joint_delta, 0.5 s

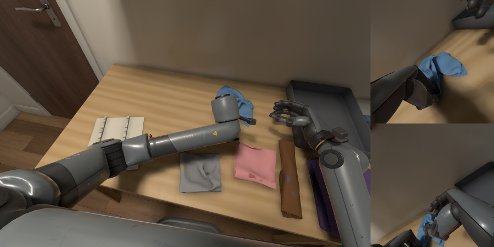R joints -20 29 4 128 63 -33 49, 522 -245 138, 42 87 -27, 90 -43 1, 30, tips 17 23 124, 26 70 125, 6 70 125, -15 70 121. L joints 39 12 -61 90 4 -77 65, 557 -93 17, 4 -1 -100, -99 13 -4, 0, tips 17 -37 124, 24 -50 125, 6 -48 125, -13 -48 121. Torso joints 597. Base. Head 8 55. Camera 120 10 581, 57 8 -82, 14 -99 0

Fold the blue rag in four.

R501500500499501500500501t500500500i500499500m500500500r500500500 L518512483494517508519500t502481493i499509497m500505498r500500500 B500500500
